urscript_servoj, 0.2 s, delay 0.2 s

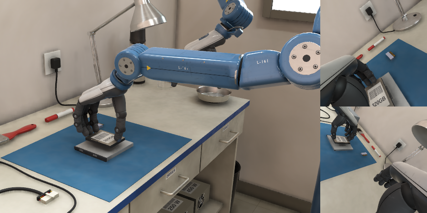R joints 28 67 -96 135 -13 -79 111, 360 -301 140, 0 0 -100, 96 -30 0, 136, tips 21 -15 175, 30 149 177, 5 149 178, -18 150 173, -40 147 146. L joints 27 4 -45 70 28 -51 -10, 712 -109 57, -1 0 -100, -68 74 0, 75, tips 21 -20 177, 30 -114 178, 6 -118 178, -18 -112 173, -39 -114 155. Torso joints 620. Camera 830 1014 562, -23 -91 -35, -97 24 3
servoj([0.4879, 1.1629, -1.6719, 2.3513, -0.2305, -1.3843, 1.9397]) # right
rq_move(0) # right
set_thumb([0.021, -0.015, 0.175]) # right
set_index([0.030, 0.149, 0.177]) # right
set_middle([0.005, 0.149, 0.178]) # right
set_ring([-0.018, 0.150, 0.173]) # right
set_little([-0.040, 0.147, 0.146]) # right
servoj([0.4647, 0.0771, -0.7850, 1.2283, 0.4871, -0.8860, -0.1746]) # left
rq_move(115) # left
set_thumb([0.021, -0.020, 0.177]) # left
set_index([0.030, -0.114, 0.178]) # left
set_middle([0.006, -0.118, 0.178]) # left
set_ring([-0.018, -0.112, 0.173]) # left
set_little([-0.039, -0.114, 0.155]) # left
set_torso([0.620])

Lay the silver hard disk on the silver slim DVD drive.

set_index([0.030, 0.149, 0.176]) # right
set_little([-0.039, 0.148, 0.146]) # right
servoj([0.4586, 0.0715, -0.7863, 1.2095, 0.4822, -0.8566, -0.1797]) # left
rq_move(142) # left
set_thumb([0.023, -0.045, 0.173]) # left
set_index([0.030, -0.102, 0.176]) # left
set_middle([0.006, -0.108, 0.176]) # left
set_ring([-0.018, -0.111, 0.173]) # left
